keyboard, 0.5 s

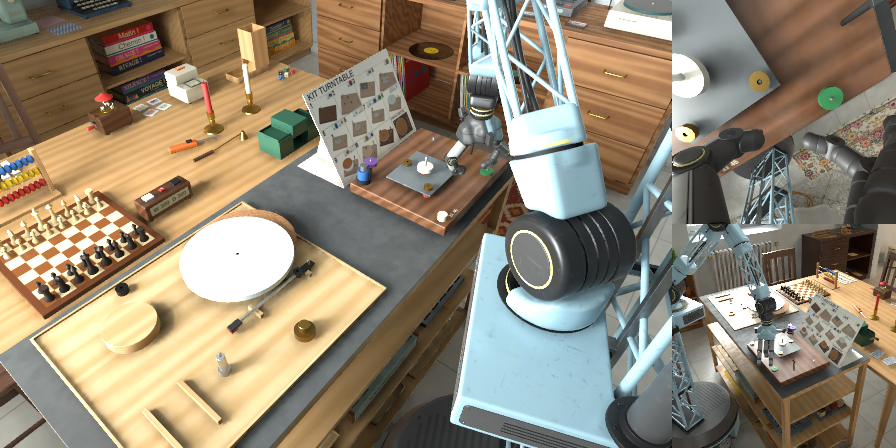R 381 788 1098, 6 100 2, 97 -7 25, 45, tips 0 -36 158, 30 124 157, 0 33 160, -30 124 158. Base. Camera 1709, -1 67 74, 100 1 0

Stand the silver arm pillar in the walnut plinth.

> a106 r4 s98 q6 j1
